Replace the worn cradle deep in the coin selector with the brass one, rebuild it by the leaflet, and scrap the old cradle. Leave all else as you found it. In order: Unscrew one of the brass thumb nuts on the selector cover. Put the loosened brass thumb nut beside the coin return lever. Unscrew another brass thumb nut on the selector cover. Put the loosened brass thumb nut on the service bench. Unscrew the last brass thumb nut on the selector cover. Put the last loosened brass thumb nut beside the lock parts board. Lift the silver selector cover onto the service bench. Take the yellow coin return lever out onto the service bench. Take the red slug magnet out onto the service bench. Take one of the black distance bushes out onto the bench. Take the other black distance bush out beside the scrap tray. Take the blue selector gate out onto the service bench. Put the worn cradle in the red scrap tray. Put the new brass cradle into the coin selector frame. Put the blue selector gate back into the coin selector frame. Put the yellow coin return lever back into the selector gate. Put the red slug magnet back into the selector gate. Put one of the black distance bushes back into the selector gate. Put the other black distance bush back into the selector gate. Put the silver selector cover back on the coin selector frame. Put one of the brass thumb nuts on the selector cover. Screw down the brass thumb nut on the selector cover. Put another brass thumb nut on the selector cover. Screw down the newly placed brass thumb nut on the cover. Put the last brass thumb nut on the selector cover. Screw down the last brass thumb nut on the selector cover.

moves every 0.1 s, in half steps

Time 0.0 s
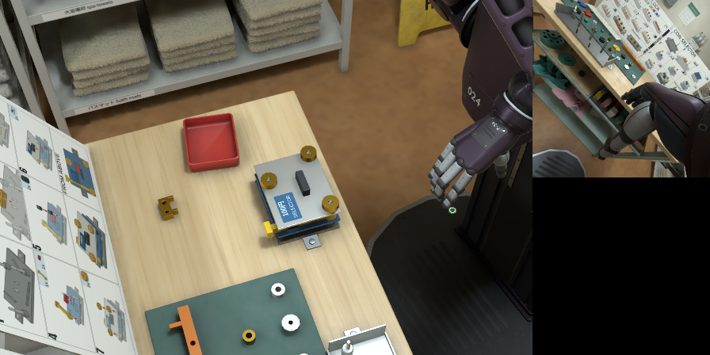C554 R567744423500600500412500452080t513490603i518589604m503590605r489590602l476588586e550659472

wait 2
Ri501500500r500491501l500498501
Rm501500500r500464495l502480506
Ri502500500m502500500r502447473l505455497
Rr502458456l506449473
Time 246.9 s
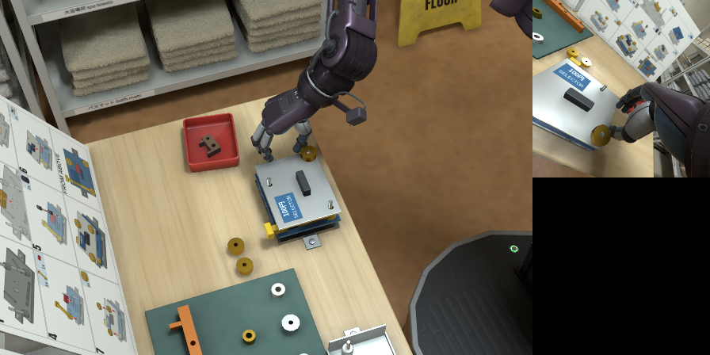C554 R500756450499600500402499479032t511521604i520565606m505565605r491534556l482533550e536695520

R528500496t499492500
R526500486t501490501
R520498478t503489501
R513498471t507490501
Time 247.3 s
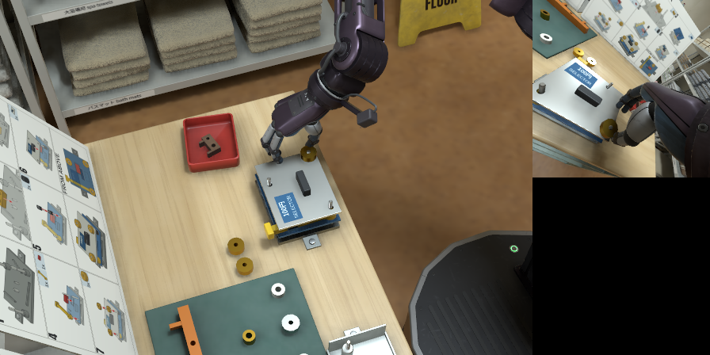C554 R503757449499600500402499479041t503511604i520565606m505565605r491534556l482533550e536694519

R511496470t511494501
R520492478t513501501
R528488490500496500500t512506501
R526486504500482500500t503507500
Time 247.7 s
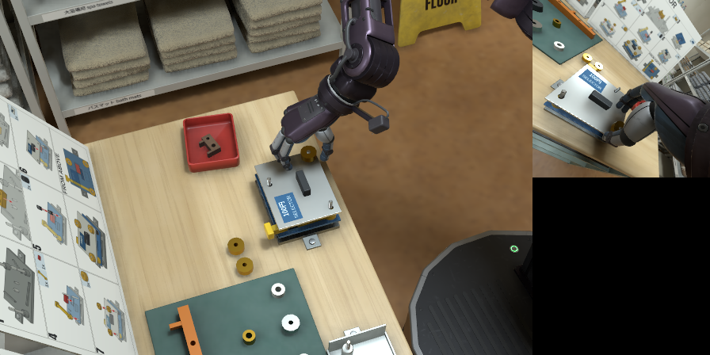C554 R507755445499600500403499476044t516509605i520565606m505565605r491534556l482533550e535693516

R518486513500466500500t498505500
R509488514500452500500t496504500
R503490511501442499500e528508550
R499492507501438499500e526508543
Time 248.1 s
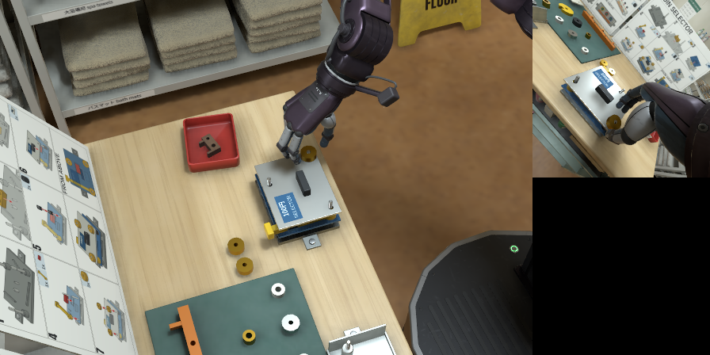C554 R509753448500600500416500445039t513513605i520565606m505565605r491534556l482533550e540694525

R500494506500436500500e523508534
R500496503500436500500
R500498500500436500500
R501500499500436500500
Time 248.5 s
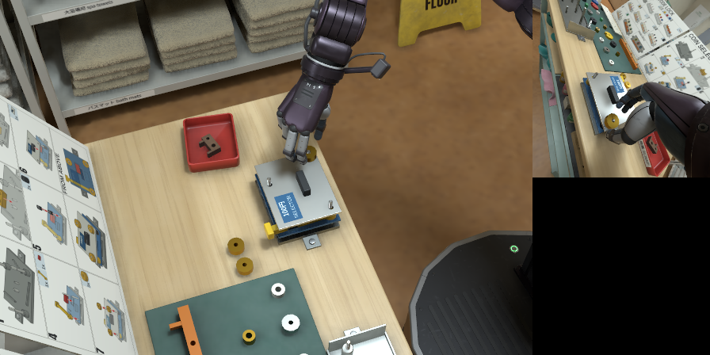C554 R508752449500600500448500415039t513514605i520565606m505565605r491534556l482533550e543696530

R501500499500436500500
R501500499500434500500
R501500499500434500500
R501500499500436500500
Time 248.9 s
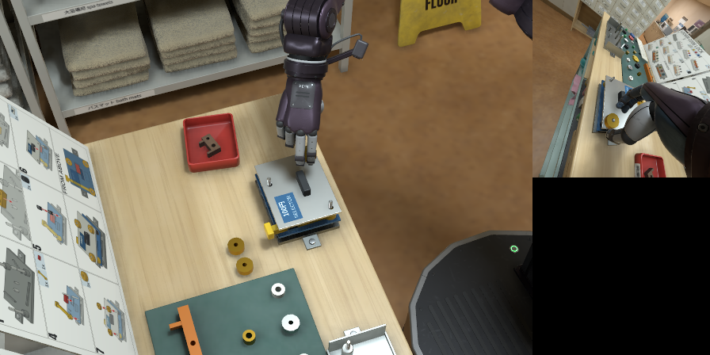C554 R508752449500600500489500401039t513514605i520565606m505565605r491534556l482533550e541700529

R501502499500438500500
R501506499500446500500
R501512499500458500500e485510481
R501518499501476501500e491508489
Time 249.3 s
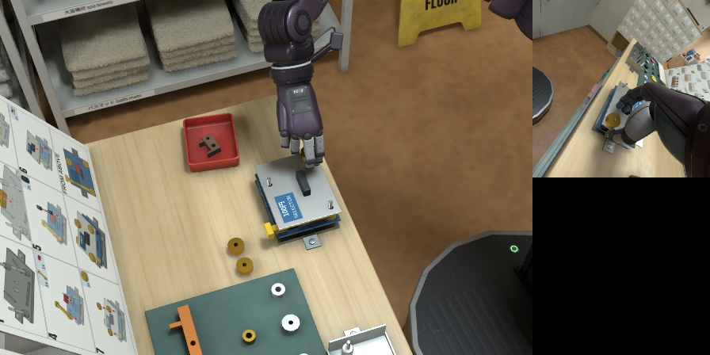C554 R508754449501600500523500403039t513514605i520565606m505565605r491534556l482533550e538703525

R503518500e497506497
R504512498e500502500
hold
hold
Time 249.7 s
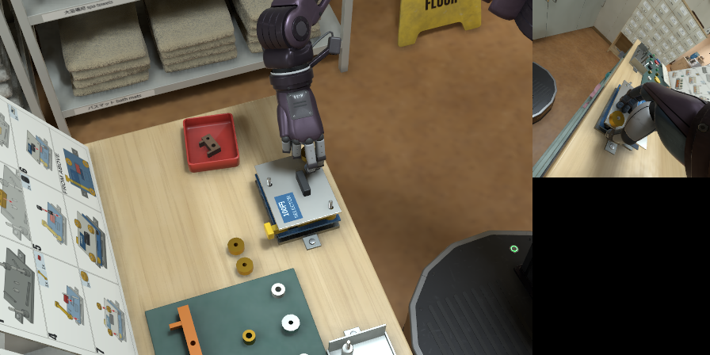C554 R509756449500600500524500403039t513514605i520565606m505565605r491534556l482533550e537704524

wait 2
Rt500505500i500495500m500495500
hold
Ri500494500m500495500
Rt500504500i500494500m500495500
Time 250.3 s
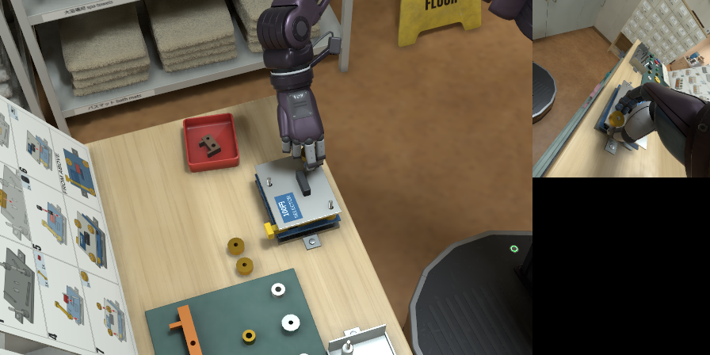C554 R509756449500600500524500403030t513518605i520560606m505560605r491534556l482533550e537703524

Rt500504500i500494500m500495500
Rt500504500i500494500m500495500
Rt500505500i500494500m500495500
Rt499500500i500499500m500495500
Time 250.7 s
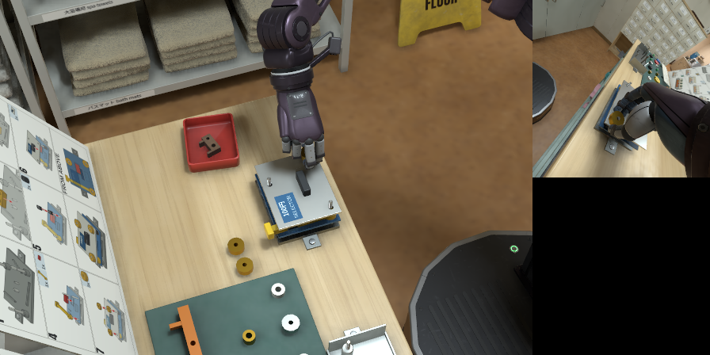C554 R509756449500600500524500403021t512521605i520555606m505554606r491534556l482533550e537703524

Rt500505499i500496499m500498499
Rt501512497i499493498m500496498r500500498l500500498
Rt502516495i499491497m500495497
Rt502513497i499492498r500500497l501500498
R501498499500508500500t502513497i499491498m500494498l501500498
R501498499500536500500i498491497r500500498
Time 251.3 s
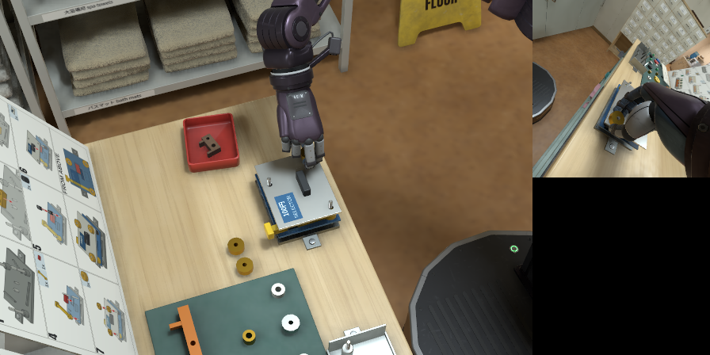C554 R508756449500600500523500403018t512523604i521554606m505554605r492534553l483533548e537703524

R503498500499562501500r500500498l500500498
R501498501499576501500
R503500500500578500500t503515496i498490497m499493498r500500498l500500498
R503500500500580500500t504516495m499492497r500500498
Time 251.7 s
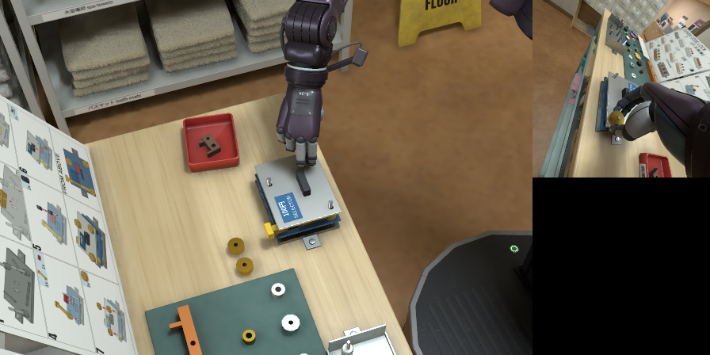C554 R508756449500600501477501403018t512523605i520554606m505554605r492534551l482533546e541700529

R503498500500580500500t504517495i498489497r500500498l500501498
R501498499500580500500t504516495r500501498
R501498499500578500500t505518494i498488496m500491496
R501498499499580501500t505517494r500501499l500501499
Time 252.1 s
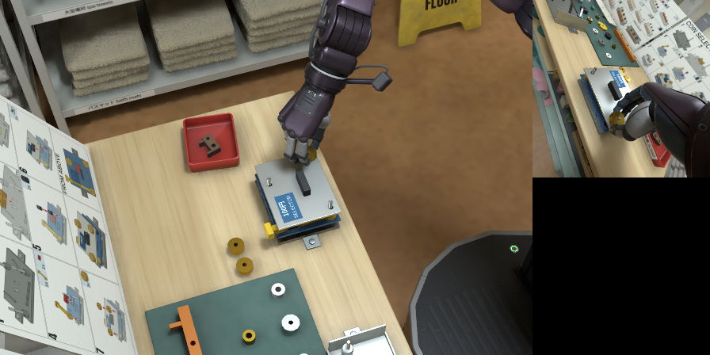C554 R509756449500600501430501429018t511523604i520553606m505554605r492534549l482534544e542697529

R501498499499570501500t505513496i499491497m500493497r500501499
R501498499499544501500
Rt504514496m500491496
Rt504516495i498492497m499490496r500501499
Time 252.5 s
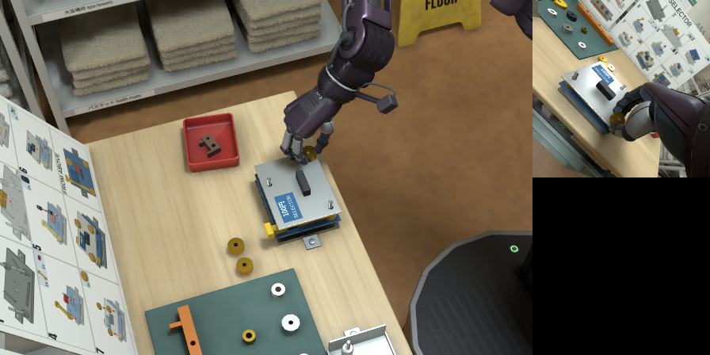C554 R509756448499600500411499455017t512523604i521552605m506555605r492535548l482535543e539696525

Rt504517495i498491497
hold
hold
R501498501500500500500t505517495m500489496
hold
R501500499
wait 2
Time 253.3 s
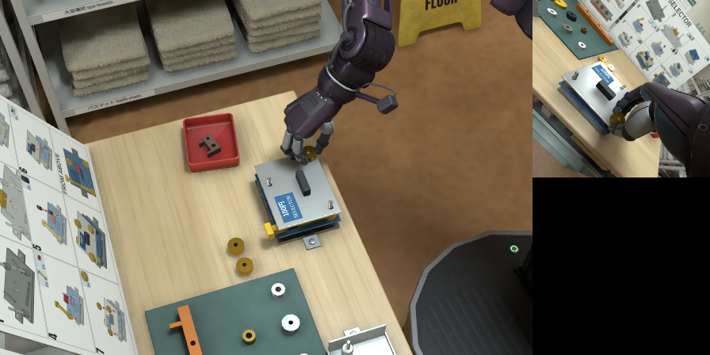C554 R509756448499600500411499455017t513524604i521551605m506555605r492536547l482535543e539696525

hold
Rt504514496i498493498m499491496
Rt501505499i499497499m500496499
Rt500499500i500501500m500501500
Rt500497500i500503500m500503500
Rt500496500i500505500m500505500
Rt500490500i500513500m500510500r500498502l500499502
Rt500493500i499511500m500507500r500498505l500499505
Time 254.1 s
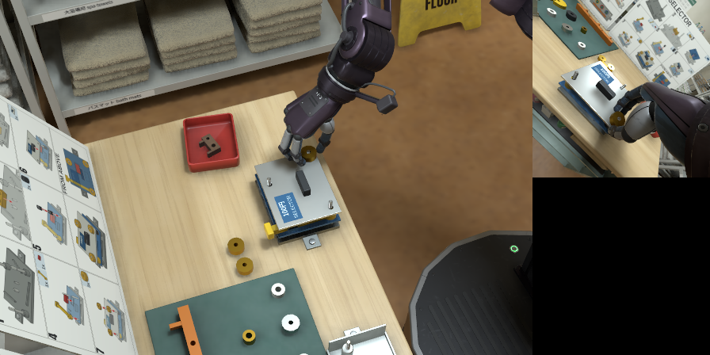C554 R509756449499600500411499455029t512518604i521558606m506561606r492535547l482534543e539696525

Ri499507500r500498505l500499503
Ri499501500r500500502
Rr500500502l500500501
R501496499
R501476499
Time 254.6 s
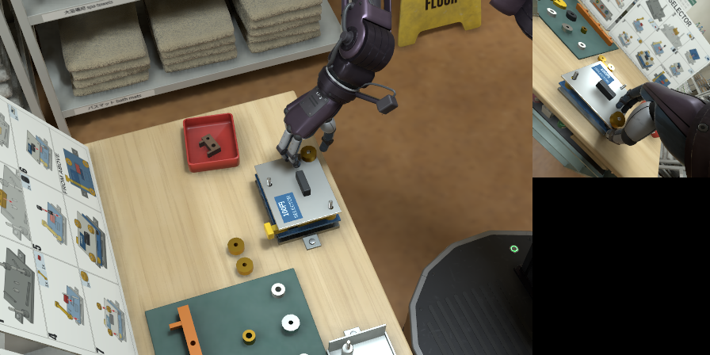C554 R509756448500600500411499455039t512513604i520565606m505565606r492534553l482533547e539696525

R498452496500498500500r500500503l501499503
R477450471500488500500
R453466441500478500500l500500501
R434484415501470501500l500500501
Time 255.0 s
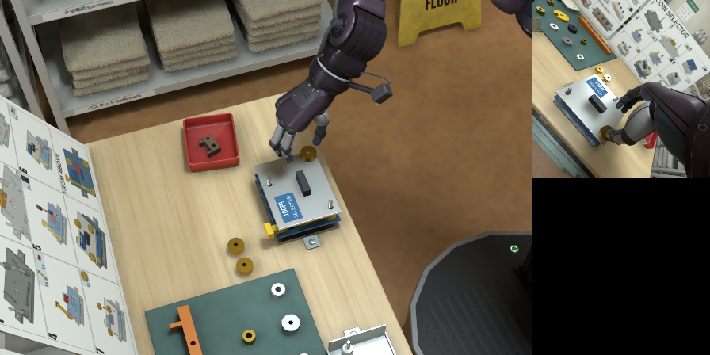C554 R504748443500600499414499448039t512513604i520565606m505565606r492534556l482533550e538692521

R426496406500468500500e460490413
R423500403500466500500
R422502405500466500500
R429516411499468501500
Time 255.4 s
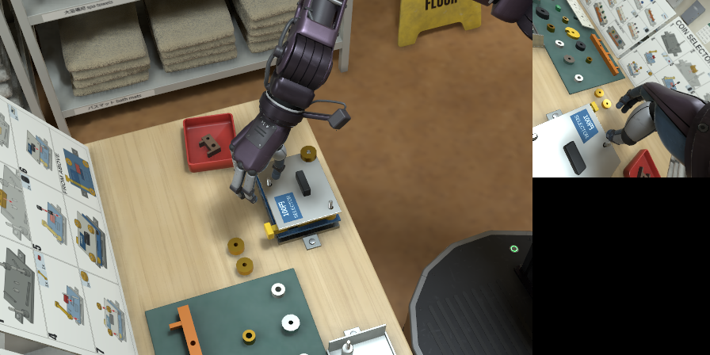C554 R489748425501600500428501430039t512513604i520565606m505565606r492534556l482532550e530692503

R440534424499472501500
R461556451500482503500
R480568474500490503500
R495560490e494530486
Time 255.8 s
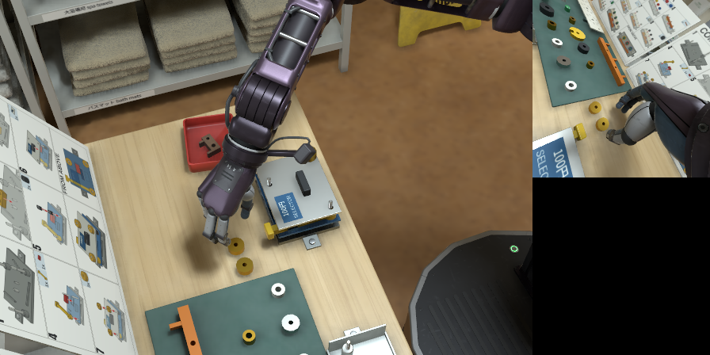C554 R480757414501600501439501421039t512513604i520565606m505565606r492534556l482532550e525702490

R501538499e497514494
R503518500
hold
hold
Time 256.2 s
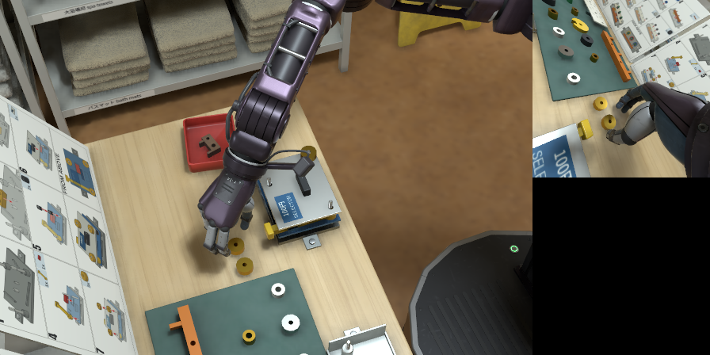C554 R480763414500600500439500421039t512513604i520565606m505565606r492534556l482532550e525703490

hold
hold
R504514498
R504530498
R504532498
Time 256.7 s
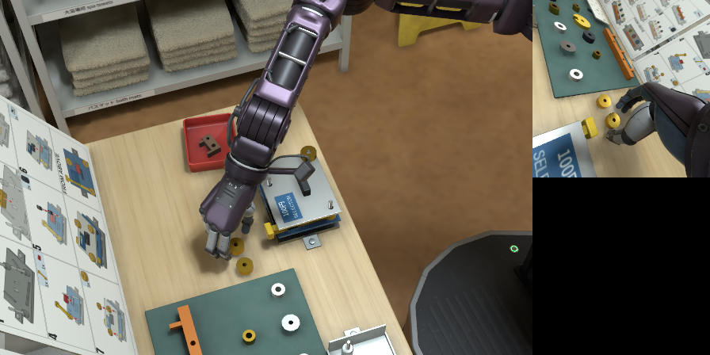C554 R480766414500600501439500421039t512513604i520565606m505565606r492534556l482532550e525705489

R504522498
hold
hold
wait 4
Rt500505500i500494500m500494500
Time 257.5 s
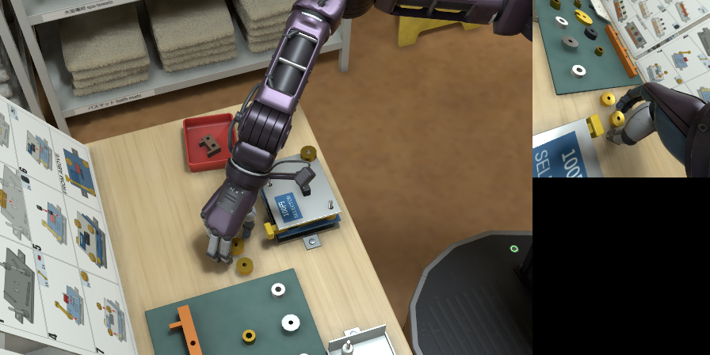C554 R480768414500600500439500421039t512513604i520565606m505565606r492534556l482532550e525706489

hold
Rt500505500i500494500m500494500
Rt500504500i500494500m500494500
Rt500504500i500494500m500494500
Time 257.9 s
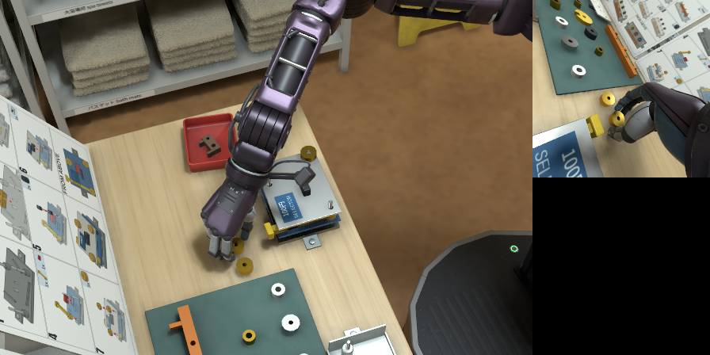C554 R480768414500600500439500421026t512519604i520557606m505557606r492534556l482532550e525706489

Rt500504500i500494500m500494500
Rt500504500i500493499m500494499
Rt500501500i500498499m500498499
Rt501509498i499496498m500497498r500500499l500500499
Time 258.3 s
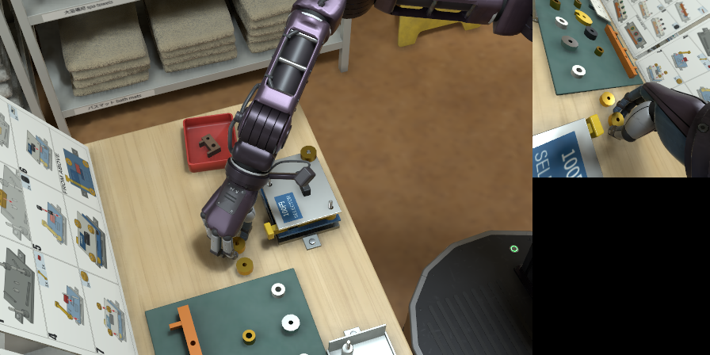C554 R480768414500600500439500421020t512520605i520552606m506552606r492534556l482532550e525706489

Rt502516495i499494497m499494497r500500497l501500498
R501494499t502520494i499491498m499492497
R501472499t502518495l501500498
R503446500i498489497m500492497r500500498l500500498
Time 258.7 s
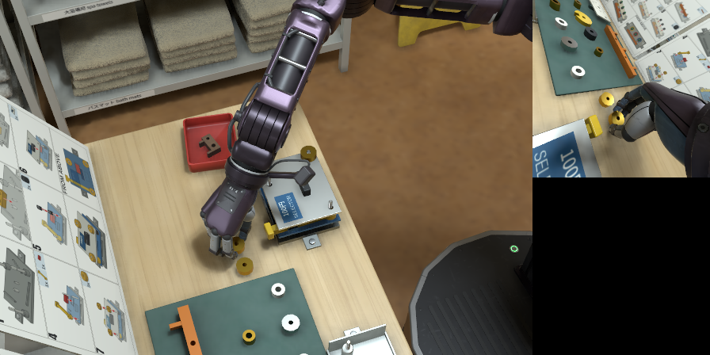C554 R480767414500600501439500421017t513523604i521553606m505552605r492534553l483533548e525706489

R504424504500498500500r500500498l500500498
R509416511500492500500r500500498l500500498e509462519
R520422529500478500500e514470545
R534442552500462500500r500500498l500501498e515488567
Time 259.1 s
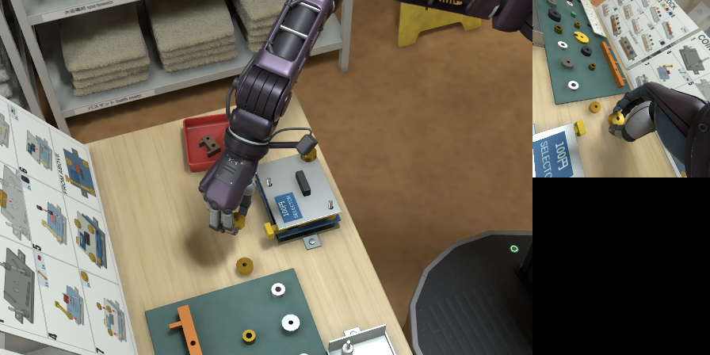C554 R481753416500600500442500418017t513522604i521553606m505552605r492533551l483533546e526699494

R542466570500450500500
R546488577500444500500r500500498l500501498
R545502573500446500500
R540508560501454499500
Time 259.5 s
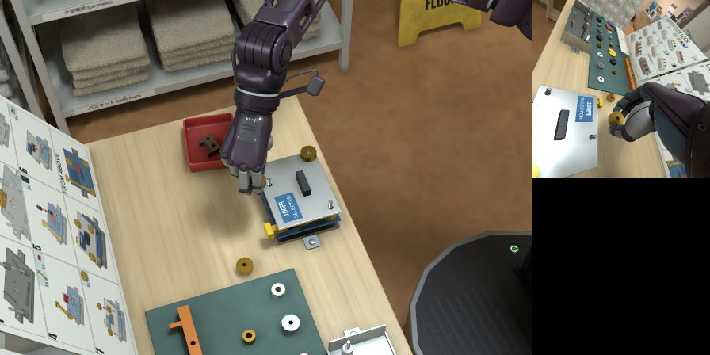C554 R490748431499600500476499403017t513522604i521553606m505552605r492533549l482534544e530702509

R526516537501472499500r499501499l500501499
R514520518501486499500
hold
R503506500
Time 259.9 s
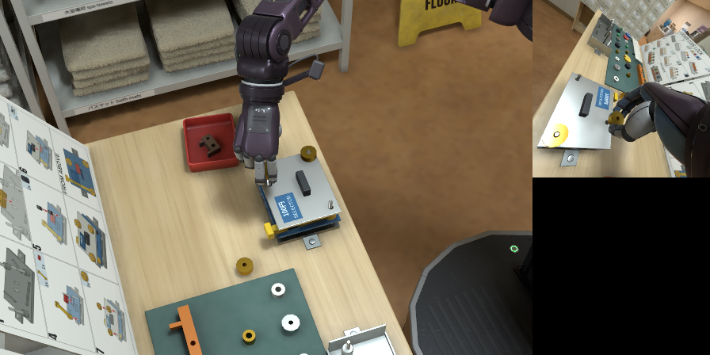C554 R493751436500600500489500401017t513522604i521553606m505552605r491534548l482535543e531706514

Ri498489496r500501499
hold
hold
R503500497
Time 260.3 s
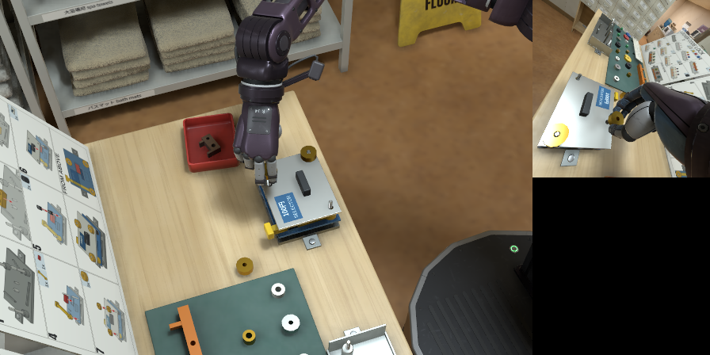C554 R493751436500600500489500401017t513522604i521552606m505552605r492535547l482535543e531706513

R503502494
R503506494
R503508497
R501510499
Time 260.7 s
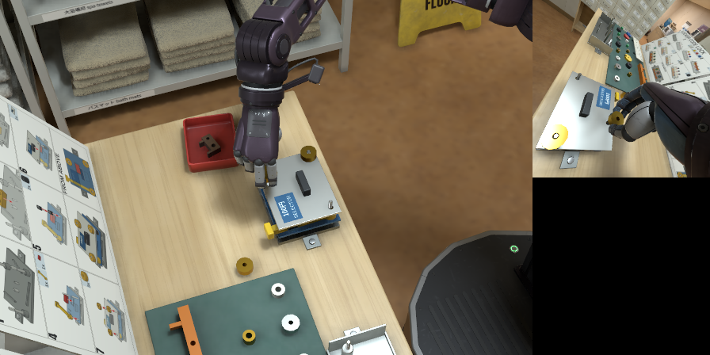C554 R493752436500600500489500401017t513522604i521552606m505552605r492535547l482535543e531706513

R503508500
R503508497
R504508498
R503510500
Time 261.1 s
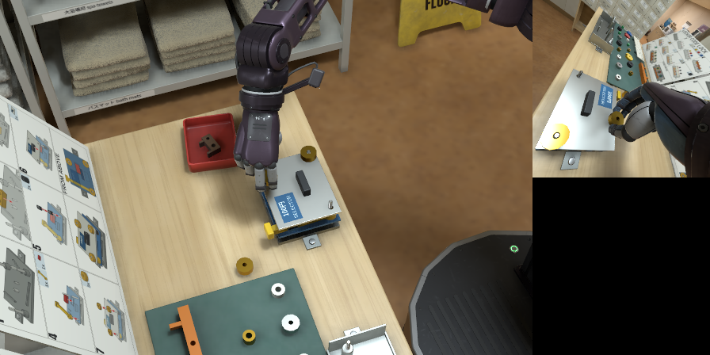C554 R493754435500600500489500401017t513522604i521552606m505551605r492535547l482535543e530707513

R503510500
hold
R503502497
hold
hold
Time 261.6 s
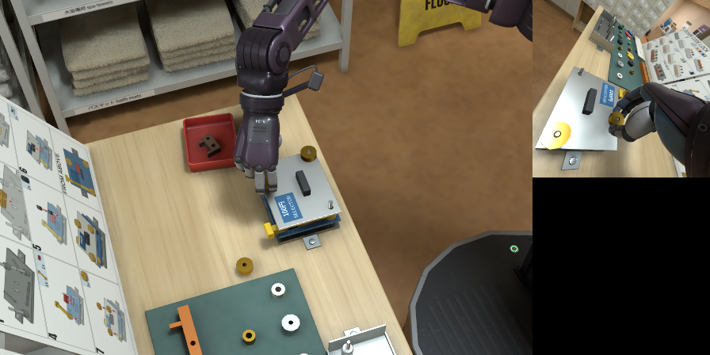C554 R493756436500600500489500401019t512521605i521553606m505552606r492535547l482535543e530708513

R503500500t501509498i499495499m500497499
Rt500501500i500500501m500500501
Rt500498500i500502500m500502500
Rt500496500i500504500m500504500
Rt500490500i500512499m500512499r500500501l500500501
Ri499512499m500513499r500499505l501498502
Rt501496500i499507500m500508500r500499504l500498504
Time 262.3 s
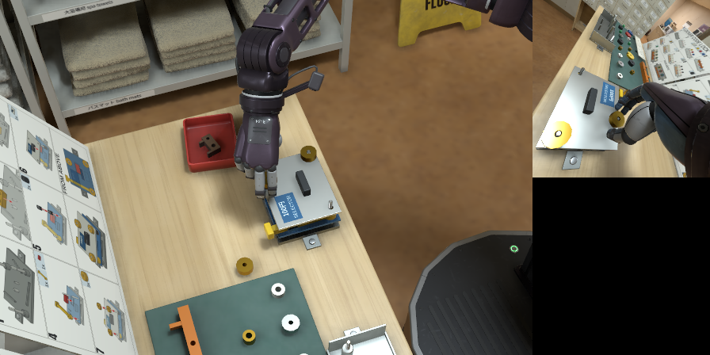C554 R493756436500600500489500401037t512513605i520563605m505563605r492535549l482534544e530708513

Rl500499503
Rr500500502l500500502
Rt500501500l500500501
R494500492r500500502l500500501
R481504483497500500500r500500502l500500501e492498479
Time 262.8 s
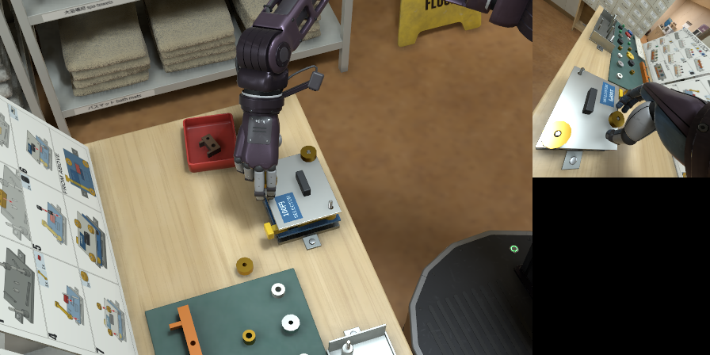C554 R492756435500600500489500401040t513513605i520565606m505565605r492534553l482533547e530708513

R478504474l501500501e489500471
R492502474r500500502l501500501
R509500481l500500501
R522498493t501502500l500500502
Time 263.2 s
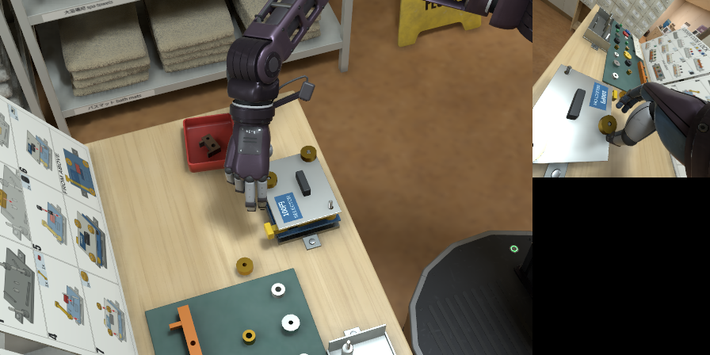C554 R490757431500600499489499401043t510510605i520565606m505565605r492534555l482533549e528708508

R528498496t503505500
R531498493t506506500i500500499
R528498484t509507500
R522498476t512511500
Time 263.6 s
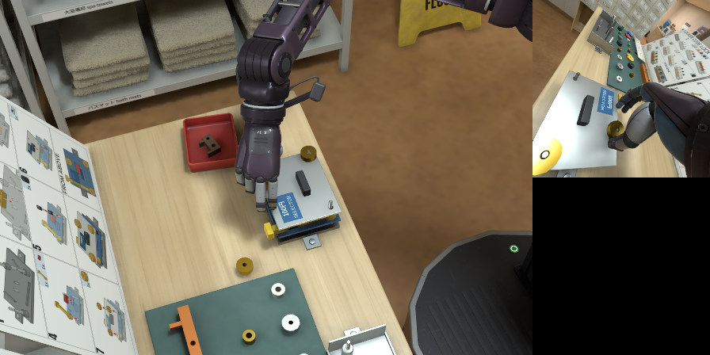C554 R494757431500600499489499401048t506504604i520565605m505565605r492534555l482533550e529707510

R511498470t512515500
R501498469t507518500
R489500476t500515499
R482500487t496503500
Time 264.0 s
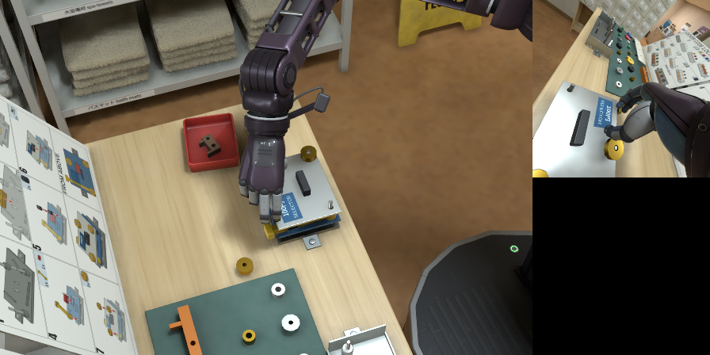C554 R494757425500600499489499401033t518519604i520565605m505565605r492534555l482533550e528707506

R479498497t495496500
R480498504t495493501
R484500512
R488500519t497493501
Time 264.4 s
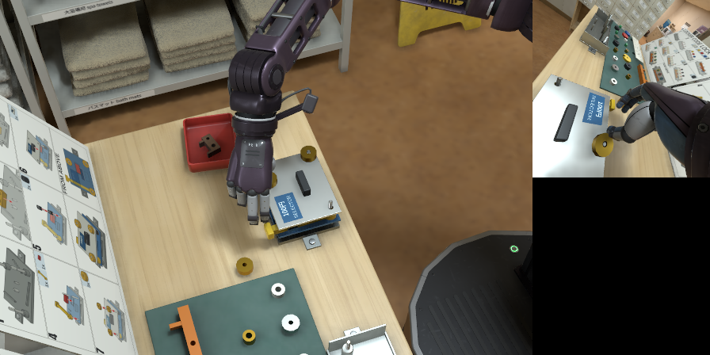C554 R490756426500600499489499401034t514518604i520565605m505565605r492534555l482533550e527709504

R497500524t498493500
R506500527t499491500
R517502523t500490500
R523500516t503490500e508490521
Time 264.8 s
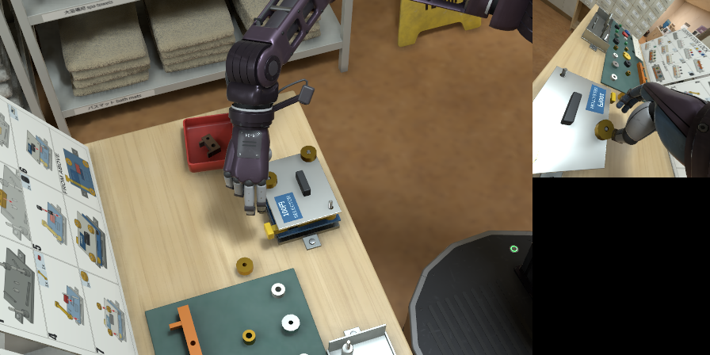C554 R489757430500600499489499401037t507516604i520565605m505565605r492534555l482533550e528709508

R530500506t506492501e506492517
R532498494t508496501e503492508
R528498484t510500501
R519498476t510506501
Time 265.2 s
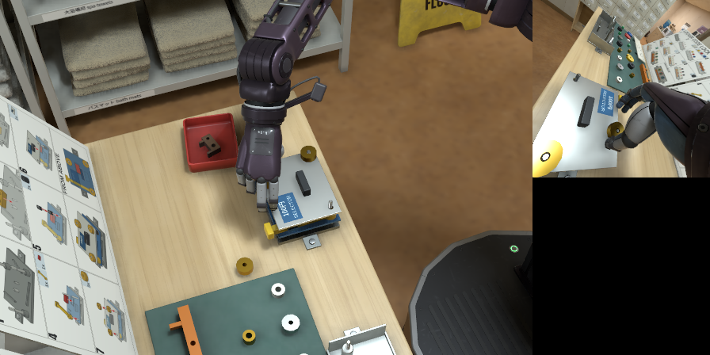C554 R494757431500600499489499401050t510502604i520565605m505565605r492534555l482533550e529707510

R509498473t507510500
R500498473t503513500
R490500478t500513500
R482500484t497511499
